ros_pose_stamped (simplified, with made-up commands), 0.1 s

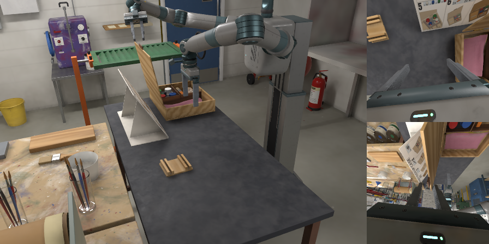R 744 -117 425, 0 78 -63, -100 3 3, 37. L 540 248 189, 0 0 -100, 15 -99 0, 127. Base. Camera 819 1589 791, -15 -87 -47, -98 19 -4
right_pose: {position: {x: 0.7441, y: -0.1172, z: 0.4246}, orientation: {x: -0.625, y: 0.651, z: 0.310, w: 0.298}}
right_gripper: {position: 0.0371}
left_pose: {position: {x: 0.5399, y: 0.2479, z: 0.1892}, orientation: {x: 0.997, y: 0.077, z: 0.002, w: 0.001}}
left_gripper: {position: 0.1267}
base: {forward: 0.0000, left: 0.0000, turn_left: 0.000}

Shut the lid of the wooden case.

right_pose: {position: {x: 0.7448, y: -0.0999, z: 0.4084}, orientation: {x: -0.625, y: 0.651, z: 0.310, w: 0.299}}
left_pose: {position: {x: 0.5400, y: 0.2479, z: 0.1891}, orientation: {x: 0.997, y: 0.077, z: 0.002, w: 0.001}}
base: {forward: 0.0000, left: 0.0000, turn_left: -0.001}
